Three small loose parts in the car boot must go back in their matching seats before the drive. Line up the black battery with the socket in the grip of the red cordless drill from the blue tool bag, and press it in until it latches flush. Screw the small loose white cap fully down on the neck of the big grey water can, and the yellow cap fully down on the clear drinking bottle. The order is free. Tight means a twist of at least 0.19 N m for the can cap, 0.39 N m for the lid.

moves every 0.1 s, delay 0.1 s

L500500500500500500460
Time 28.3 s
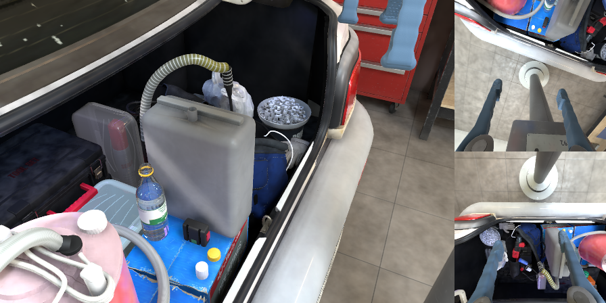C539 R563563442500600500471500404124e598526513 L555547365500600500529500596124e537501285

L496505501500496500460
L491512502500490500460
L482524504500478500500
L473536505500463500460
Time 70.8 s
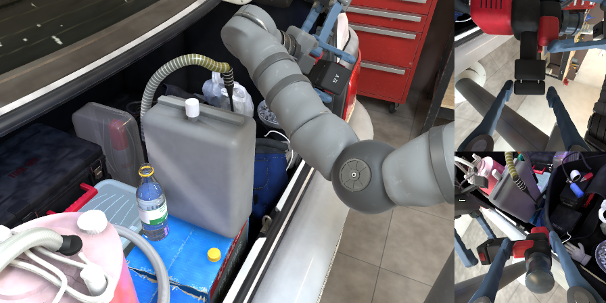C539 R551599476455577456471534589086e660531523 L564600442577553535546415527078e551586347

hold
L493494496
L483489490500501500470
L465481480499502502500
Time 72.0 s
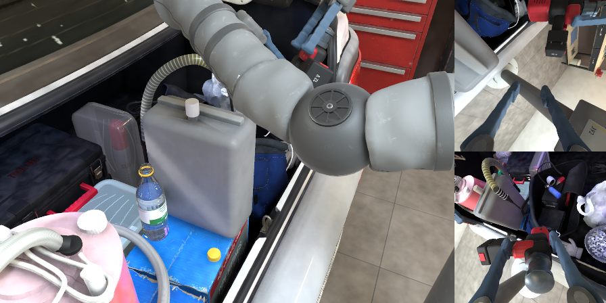C539 R549601484444579474497530595086e665530521 L528593414563576516573435521048e532559335

R462518512503534502500 L437511438497519530500
R462518511503534502500 L439522442498519530500
R462519511503533502500 L444535449500519530500e498502460
R460519512503533503500 L454552462501518528500
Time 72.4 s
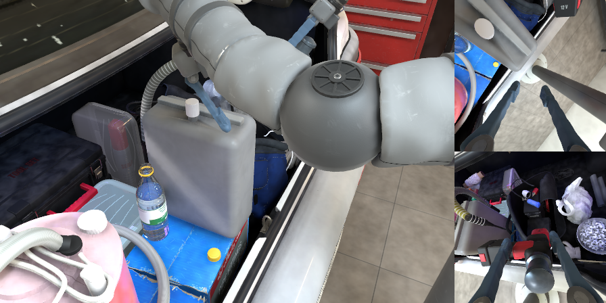C539 R537608488439579501533524591086e652535524 L508598395538593504592462505048e528547324

R459520513503533503500 L466567476503517526500
R459519512503530503500e434527490 L477576489504515523500
R461517512503526503500e440524487 L485581498504512520500e513545481
R469513509502519503500e454517488 L491583502504509515500e515544490
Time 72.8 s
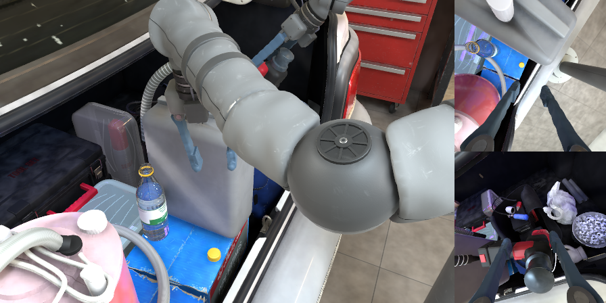C539 R525616493443577527563520575086e631545523 L497618388512599502598489487048e529556314

R477508507501512502500e470512491 L495584504e515541500
R487503504500506502500e485506495 L498585504502503505500e514536508
Re494503498 L499583504
L500575504
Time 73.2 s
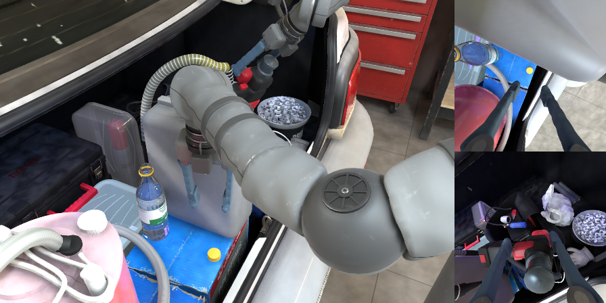C539 R518620495446576536573519566086e618550520 L495645389502600505598499480048e534569312

L501565503
R500496499499500502500 L501549503
L501534502
L501519501
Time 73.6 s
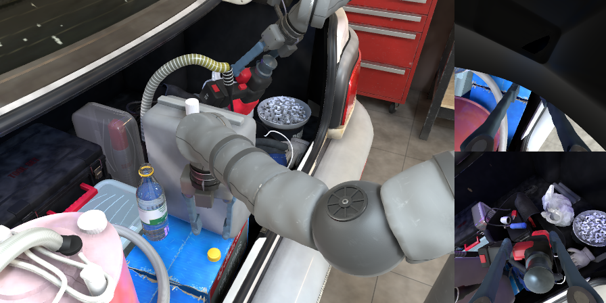C539 R517620495446576537573520566086e618550520 L495664390502600505598499480048e538578318

R500496499499500502500
hold
hold
R501496499499500502500
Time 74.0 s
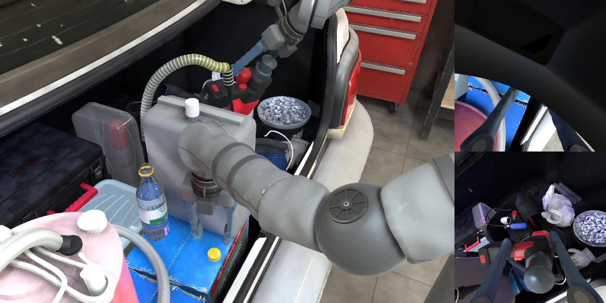C539 R517620495446576537573520566086e618550520 L495668390501600505598500480048e540580320

hold
hold
hold
L500507501
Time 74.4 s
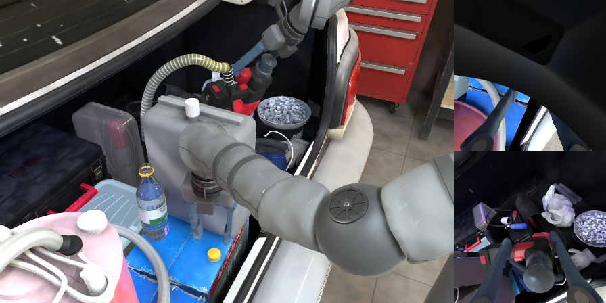C539 R517620495445575537572520566086e618550520 L495668390501600505598500480048e540580320

L500515501
L501526502
L501533501
L501534501
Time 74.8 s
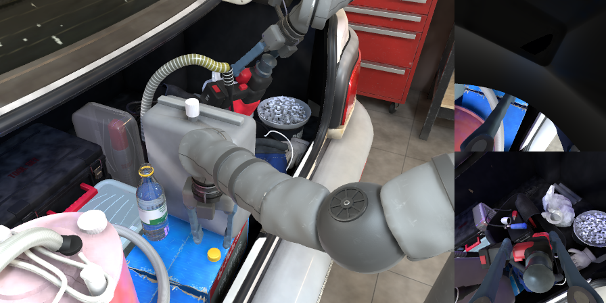C539 R517620495445575537572520566086e618550520 L495673390501600505598500480048e541582322

L501532501
L501525501
L501520501
L500513501
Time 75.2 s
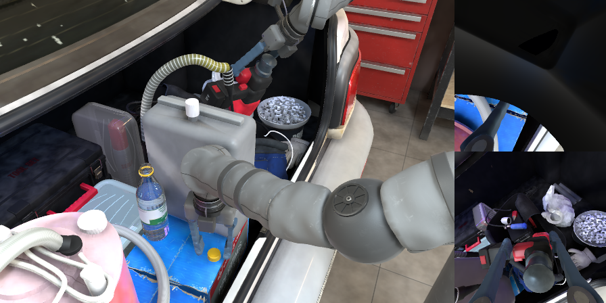C539 R517620495445575537572520566086e618550520 L496683391502600505598499480048e544585327

L500508501500500501471
hold
hold
hold
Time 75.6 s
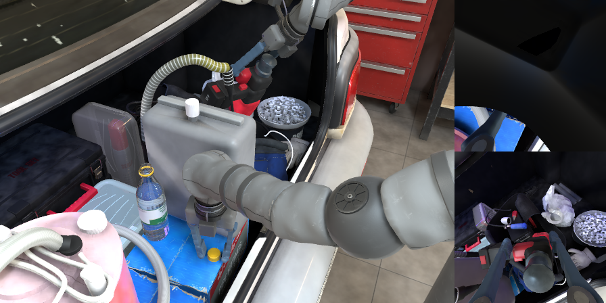C539 R517620495445575537572520566086e618550520 L496685391501600505598500480031e545587330

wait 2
R501495499499500502500 L500499499
R499492500501502505500 L500491499
R498489501503505509500 L500479498
R497492501504511511500 L500459498
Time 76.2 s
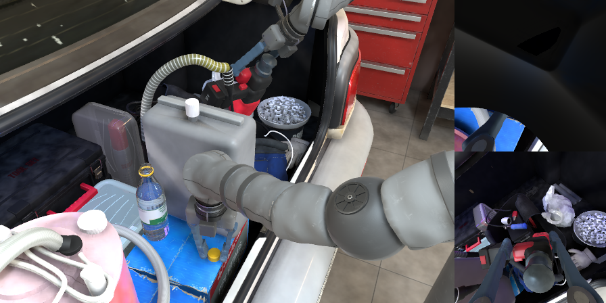C539 R517620495445575537572521566086e618550520 L496685391501600505598500480030e545587329

R498498500503517512500 L499441498
R499512499499522512500 L499428498
R499525498495523512500 L500422497
R497537502494519509500e480526484 L501419496
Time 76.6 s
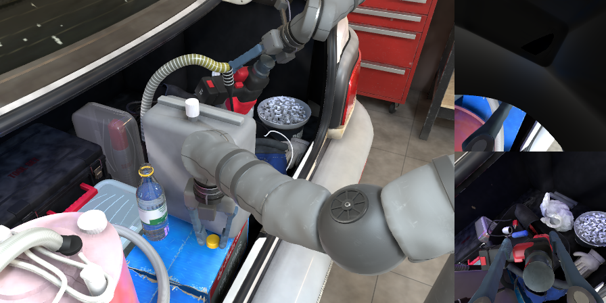C539 R516620496444566550579526555086e613555517 L495670391500600506598502480030e540581320

R494543506495513507500e484523486 L501418496
R490543512e488517489 L500418497
R487541517498502504500e493514491 L499418498500498499500
R485537521498499504500e496510494 L495421501504488500500
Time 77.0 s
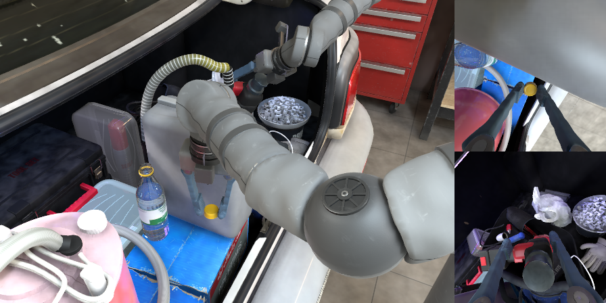C539 R514633498449565556586535538086e608563512 L495644389500600506598501480030e534569312

R485533521498497504500 L489426505508475502500
R488526517497495505500 L481435510513460505500
R494520508497493504500 L475445514515450509500
R505515495496489503500 L473455515515450511500
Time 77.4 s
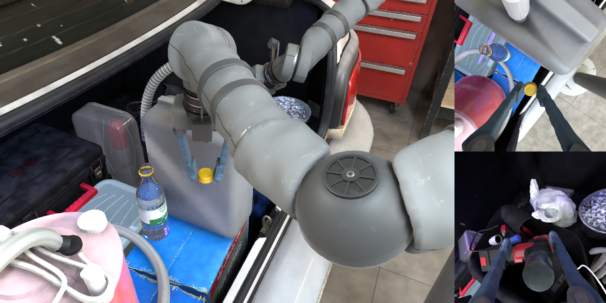C539 R510645504446564555584538539086e607566511 L492621391496599512600504501030e531560307

R516518483494486501500 L473464515512455511500
R523523479493486500500 L477473512509467509500
R526527479492489498500 L483481510505478506500
R525531485493492497500 L489489506503488504500
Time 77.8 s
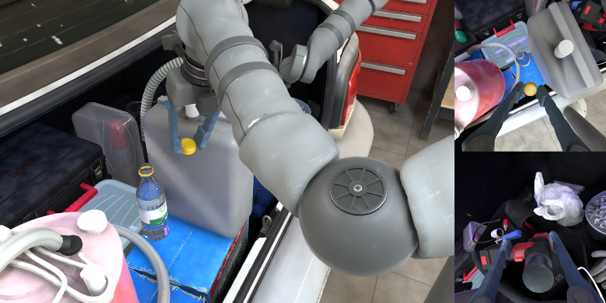C539 R512647501438564546578539549087e611565513 L484608395477596519586510550030e531561307

R523535490495492494500 L494495504
R521538495500488490500
R512527494505481488500
R505520488508476485500
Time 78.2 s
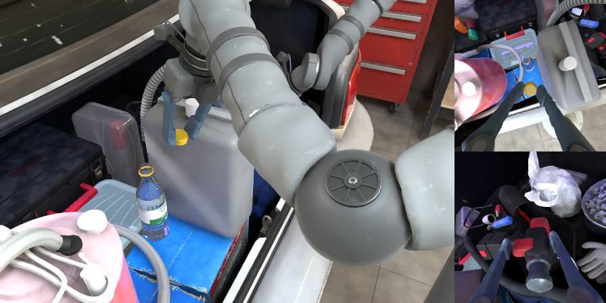C539 R518656498438569538575537555087e615565514 L482605397472594519580512559030e531560309

R498521489510475484500
R494528487513474485500
R490533486512478489500
R489538488508482493500
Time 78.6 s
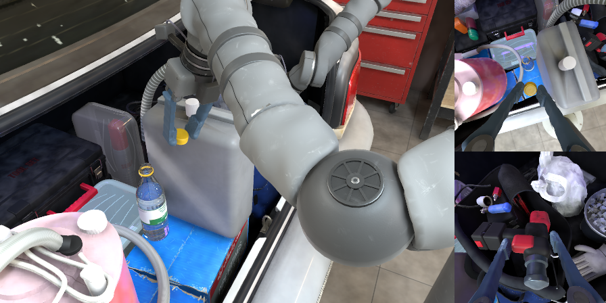C539 R519659495443576531567522571091e612563514 L482605397472594519580512559030e530560309

R488538492506486497500e478515484
R492534495505488496500e483511487 L500500500
R497529496504490495500
R497517501507490494500
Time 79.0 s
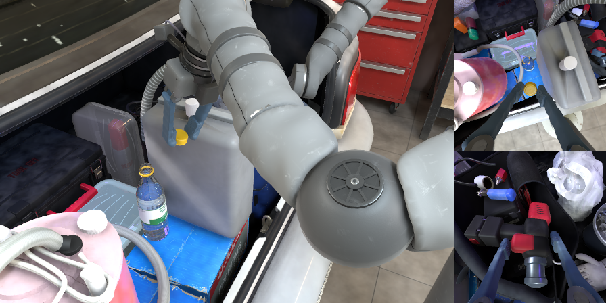C539 R515669493443577530558512580091e605566510 L482605397472594519580512559030e531560308

R498508501505492495500
R497502501
hold
hold
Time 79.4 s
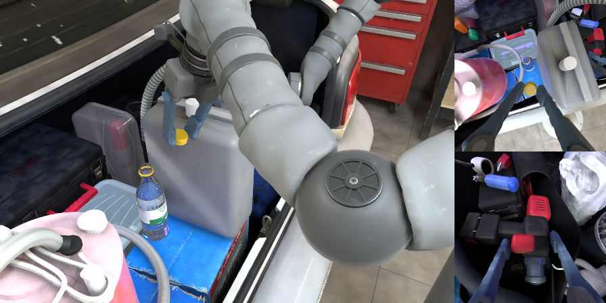C539 R514674493446578532551500586090e601568507 L482605397472594519580512559030e531560308

hold
hold
R500503499497499501512
hold
hold
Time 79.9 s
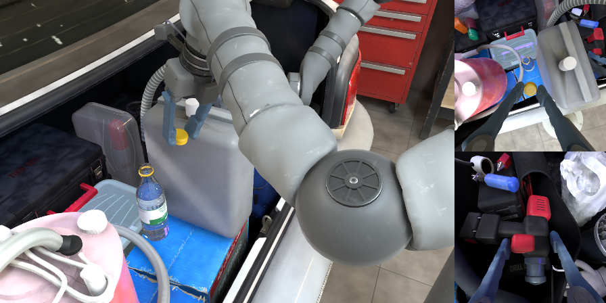C539 R514674494446577533551499586090e601568507 L482605397472594519580512559030e531560309

hold
hold
hold
hold
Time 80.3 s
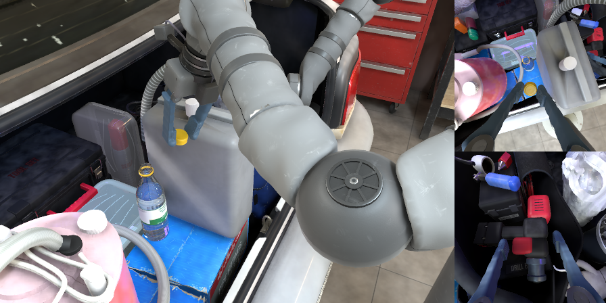C539 R514675493445578531550501586103e601568507 L482605397472594519580512559030e531560308

R501501502
R502496499 L500500500
R504486498
R508469495
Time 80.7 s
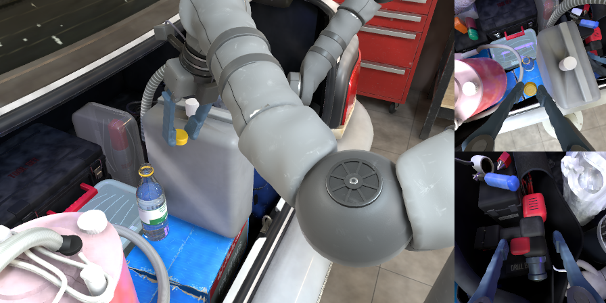C539 R514674493445578530550502586102e602568508 L482605397472594519580512559030e531560308

R512449492
R518435488
R524427484
R532428479
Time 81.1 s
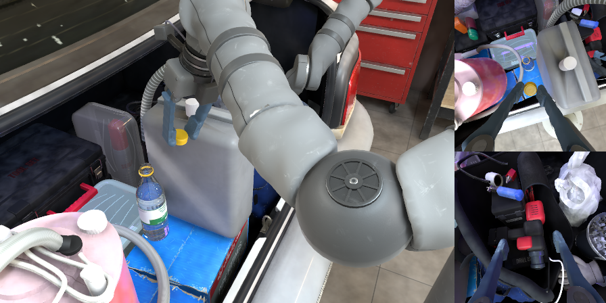C539 R518659491445578530550502586102e607561513 L482605397472594519580512559030e531560308

R539431475e528470518
R544434472e527473516
R547436471e526476513
R546441472e523480510
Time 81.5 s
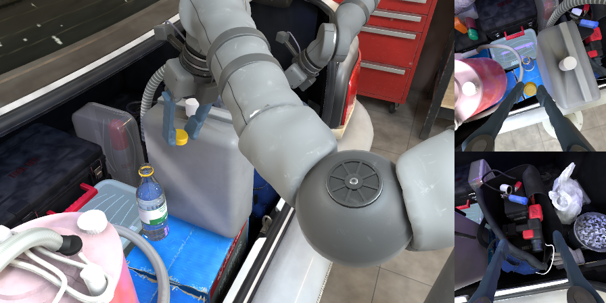C539 R530637483445578530550502587102e616552519 L482605397472594519580512559030e531560308

R541447475
R533458480
R524470486
R515482491
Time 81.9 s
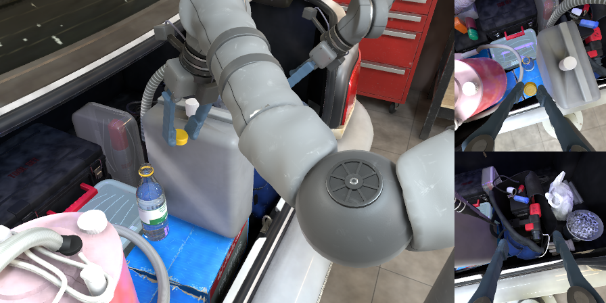C539 R542621475445578530550502587102e623546522 L482605397472594519580512559030e531560308

R508490495
hold
hold
hold
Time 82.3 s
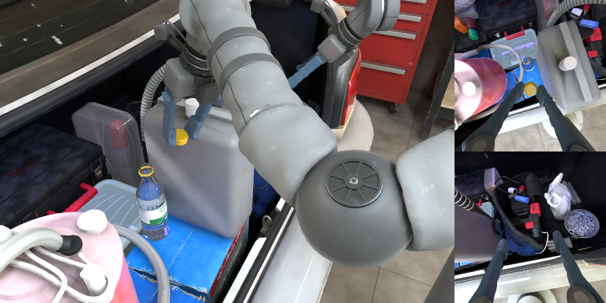C539 R545617473445578530550502587102e624545522 L482605397472594519580512559030e531560308

hold
R499504491500500500468
R498509480500500501500
R497518460501500502500
R496524444502500503500
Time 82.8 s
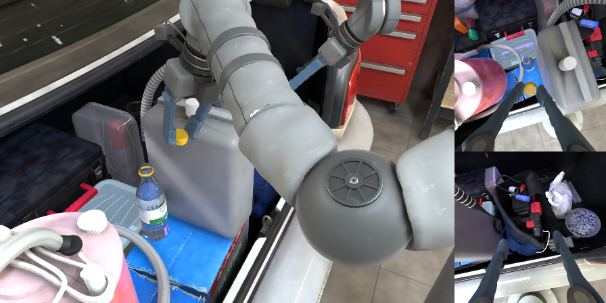C539 R545619470445578530550502587102e621546521 L482605397472594519580512559030e531560308

R495529432503500504500e425547456
R493530426503500505500
R490529423503500505500
R486527422503500506500
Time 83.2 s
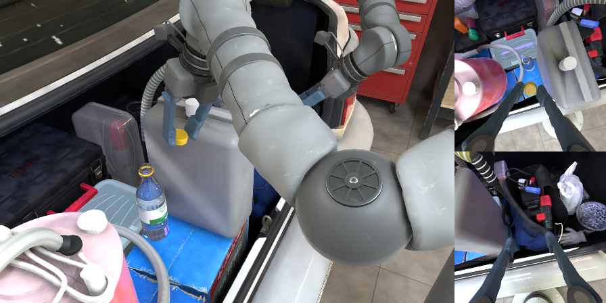C539 R542628450442574533550501586070e600559511 L482605397472594519580512559030e531560308

R481523421503500506500
R477520421504500506500e458549421
R473515422504500507500e463541419
R469512423504499507500
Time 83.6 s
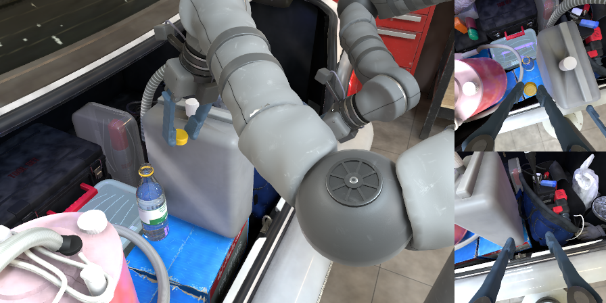C539 R536635426438569536551501586070e583577488 L482605397472594519580512559030e531560308

R467510423504499507500
R464509424503499507500
R462509425503499507500
R458508430503499507500e477497422
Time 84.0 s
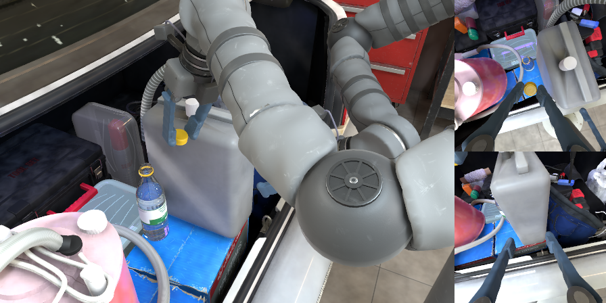C539 R525639402433563539551500586070e573586462 L482605397472594519580512559030e531560308

R449510443503499506500e476484431
R438511460503499506500e476474443
R428511486503499505500e478469464
R424511509502499505500e481469481
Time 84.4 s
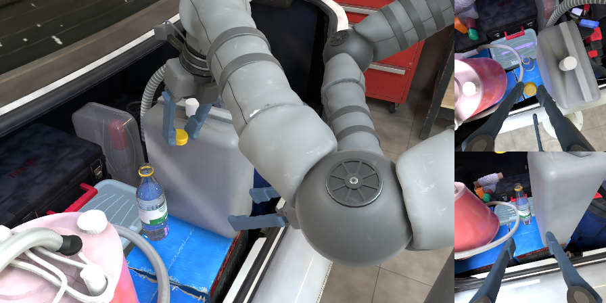C539 R509642384429556542551500586070e566584439 L482605397472594519580512559030e531560308

R423511527502499504500
R426512536501498503500
R435513539
R446512538500498501500
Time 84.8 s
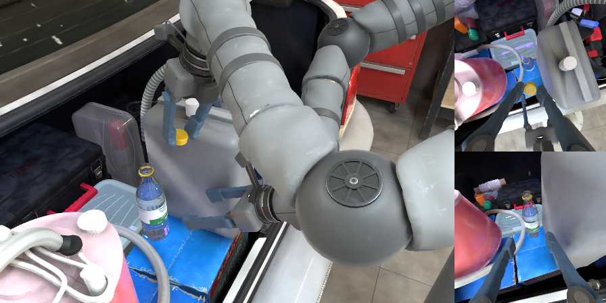C539 R486646391427552544551500586070e561576433 L482605397472594519580512559030e531560308

R460511531
R473508523
R484505514
hold
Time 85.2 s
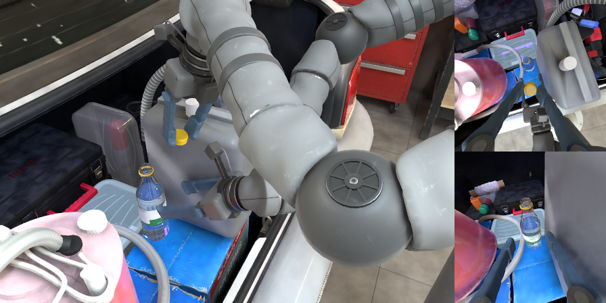C539 R474650400426552543551500586070e559574434 L482605397472594519580512559030e531560308

hold
R499500502
hold
hold
